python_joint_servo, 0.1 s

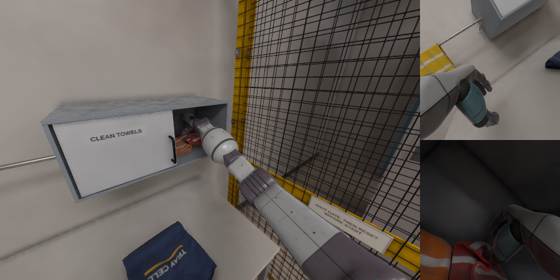R joints 78 15 -35 47 22 -24 14, 1119 -182 494, 73 5 -68, 67 13 73, 43, tips 22 26 153, 30 89 155, 6 90 154. L joints -42 37 32 134 25 -28 25, 389 493 174, 46 5 -88, -88 -9 -47, 60, tips 21 -18 153, 30 -99 154, 6 -98 155. Torso joints 560. Base. Head -18 22. Camera 128 -29 798, 88 -29 -37, -31 -95 0
right.servo_j([1.370, 0.256, -0.611, 0.822, 0.384, -0.422, 0.237])
right.gripper.move(0.043)
right.move_thumb(0.022, 0.026, 0.153)
right.move_index(0.030, 0.089, 0.155)
right.move_middle(0.006, 0.090, 0.154)
left.servo_j([-0.741, 0.640, 0.562, 2.331, 0.430, -0.491, 0.434])
left.gripper.move(0.060)
left.move_thumb(0.021, -0.018, 0.153)
left.move_index(0.030, -0.099, 0.154)
left.move_middle(0.006, -0.098, 0.155)
torso.move(0.560)
base.move(0.000, 0.000, 0.000)
head.move(-0.314, 0.384)

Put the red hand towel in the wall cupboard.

right.servo_j([1.346, 0.244, -0.588, 0.840, 0.340, -0.386, 0.262])
right.move_thumb(0.021, 0.026, 0.153)
left.gripper.move(0.061)
left.move_thumb(0.021, -0.017, 0.153)
left.move_middle(0.006, -0.099, 0.155)
